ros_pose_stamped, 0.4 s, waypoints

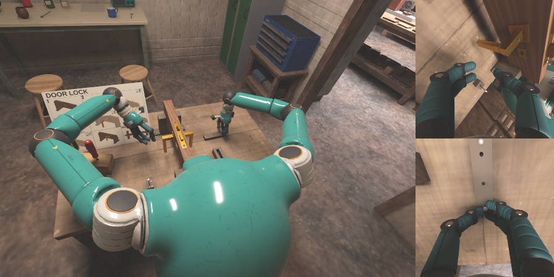R 499 -279 40, 0 0 -100, 100 -1 0, 2, tips 0 -10 146, 12 10 148, -12 8 147. L 449 127 147, -41 -45 -79, -54 -58 61, 30, tips 0 24 145, 12 -23 147, -12 -23 147. Base. Camera -170 162 856, 58 -31 -75, -35 -93 11
right_pose: {position: {x: 0.4994, y: -0.2789, z: 0.0404}, orientation: {x: -0.712, y: -0.702, z: 0.001, w: 0.000}}
right_gripper: {position: 0.0018}
right_thumb: {thumb_x: 0.0000, thumb_y: -0.0103, thumb_z: 0.1461}
right_index: {index_x: 0.0115, index_y: 0.0095, index_z: 0.1478}
right_middle: {middle_x: -0.0115, middle_y: 0.0076, middle_z: 0.1473}
left_pose: {position: {x: 0.4490, y: 0.1266, z: 0.1472}, orientation: {x: 0.882, y: -0.344, z: -0.115, w: 0.301}}
left_gripper: {position: 0.0301}
left_thumb: {thumb_x: 0.0000, thumb_y: 0.0240, thumb_z: 0.1451}
left_index: {index_x: 0.0115, index_y: -0.0233, index_z: 0.1466}
left_middle: {middle_x: -0.0115, middle_y: -0.0230, middle_z: 0.1469}
base: {forward: 0.0000, left: 0.0000, turn_left: 0.000}

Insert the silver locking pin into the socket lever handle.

right_pose: {position: {x: 0.4994, y: -0.2790, z: 0.0452}, orientation: {x: -0.712, y: -0.702, z: 0.001, w: 0.000}}
right_gripper: {position: 0.0000}
right_thumb: {thumb_x: 0.0000, thumb_y: -0.0049, thumb_z: 0.1433}
right_index: {index_x: 0.0115, index_y: 0.0039, index_z: 0.1450}
right_middle: {middle_x: -0.0115, middle_y: 0.0048, middle_z: 0.1452}
left_pose: {position: {x: 0.4490, y: 0.1265, z: 0.1471}, orientation: {x: 0.882, y: -0.344, z: -0.115, w: 0.301}}
left_gripper: {position: 0.0303}
left_thumb: {thumb_x: 0.0000, thumb_y: 0.0246, thumb_z: 0.1450}
left_index: {index_x: 0.0115, index_y: -0.0234, index_z: 0.1465}
left_middle: {middle_x: -0.0115, middle_y: -0.0239, middle_z: 0.1469}
base: {forward: -0.0001, left: 0.0000, turn_left: 0.000}
